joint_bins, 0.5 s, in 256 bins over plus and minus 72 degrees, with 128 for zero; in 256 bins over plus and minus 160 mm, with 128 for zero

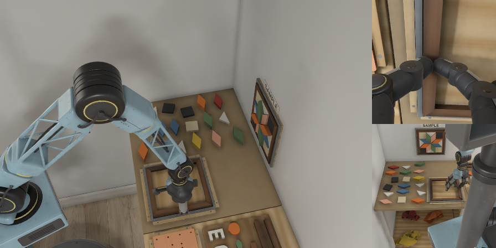R joints 27 41 10 122 -22 19 -69, 571 -166 48, -1 0 -100, 33 94 -1, 0, tips 0 -13 176, 30 95 176, 0 8 178, -30 94 177. Torso joints 579. Base. Camera 255 -829 1376, 31 58 -76, 86 -51 -4

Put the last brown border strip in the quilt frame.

128 129 127 128 128 127 128 0 128 128 128 128 128 128 128 128 128 128 128 128 128 128 128 128
